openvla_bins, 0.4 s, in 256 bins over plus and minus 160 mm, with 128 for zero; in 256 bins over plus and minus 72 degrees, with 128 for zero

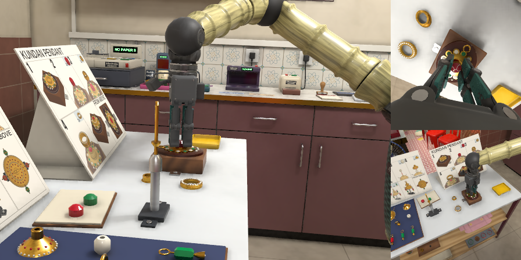R -35 18 990, -5 98 21, -13 -21 97, 21. Camera 1152, 4 -98 -21

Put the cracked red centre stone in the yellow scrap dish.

128 126 127 128 128 128 34
